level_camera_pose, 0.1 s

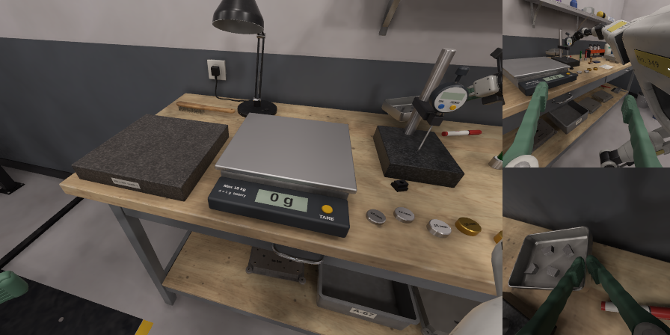R 657 312 748, -28 66 69, 95 12 28, 2. L -209 230 37, 91 7 41, 41 6 -91, 124. Camera 408, 0 62 78, 100 0 0
R664578437472566569595512528002 L448558259591507541541506409124

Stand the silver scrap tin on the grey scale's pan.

R665577436472566570595512527000
